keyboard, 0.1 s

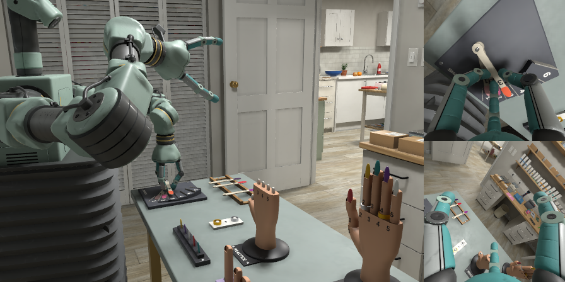R -22 23 915, 65 29 71, 76 -13 -64, 142, tips 0 -82 147, 71 41 147, -71 41 147. L -160 405 1155, -1 100 0, 97 0 26, 16, tips 0 17 147, 13 -8 147, -14 -9 147. Base. Camera 1201, -1 21 98, 100 3 0

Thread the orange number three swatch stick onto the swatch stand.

L> x2 thumb 0 2 1 middle -1 -1 1
